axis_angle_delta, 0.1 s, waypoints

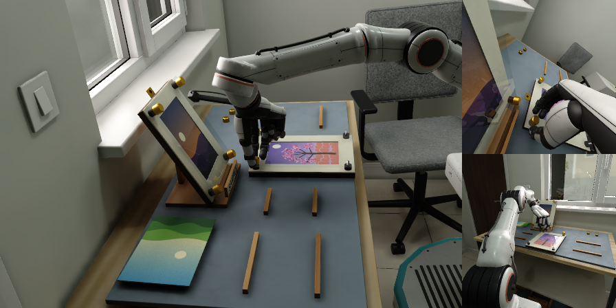R 727 66 70, 1 2 -100, -30 -95 -2, 28, tips 21 43 176, 33 92 178, 9 92 178, -14 58 87, -31 57 79. Base. Camera 647 1109 632, 12 -88 -47, -99 -8 -10

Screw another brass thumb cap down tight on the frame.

position: 0.0 0.0 0.0; rotation: -0.01 0.08 1.00 0.9; gripper: 2.6; thumb: 0.0 0.1 0.0; index: 0.0 -0.1 0.0; middle: 0.0 0.1 -0.1; ring: 0.0 -0.1 0.6; little: 0.1 -0.1 0.5
base: 0.0 0.0 0.0
